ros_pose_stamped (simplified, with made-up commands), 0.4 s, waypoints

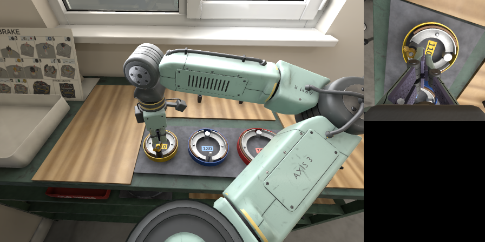R 524 87 85, 0 0 -100, 96 27 0, 0. Base. Camera 235 3 492, 67 3 -74, 4 -100 0
pose: {position: {x: 0.5240, y: 0.0869, z: 0.0846}, orientation: {x: -0.606, y: -0.795, z: 0.001, w: 0.000}}
gripper: {position: 0.0000}
base: {forward: 0.0000, left: 0.0000, turn_left: 0.000}

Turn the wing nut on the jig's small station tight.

pose: {position: {x: 0.5001, y: 0.0601, z: 0.0846}, orientation: {x: -0.606, y: -0.796, z: 0.002, w: -0.001}}
base: {forward: -0.0001, left: -0.0001, turn_left: 0.000}
